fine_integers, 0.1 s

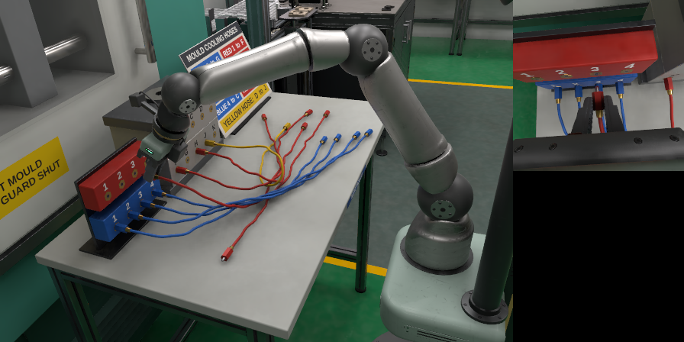R 625 250 150, 50 -1 -87, -2 -100 0, 16. Base. Camera 47 943 664, 37 -77 -52, -92 -39 -8
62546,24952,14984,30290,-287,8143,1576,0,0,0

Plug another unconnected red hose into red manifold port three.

63652,24957,14985,30297,-291,8115,0,-3,-1,0
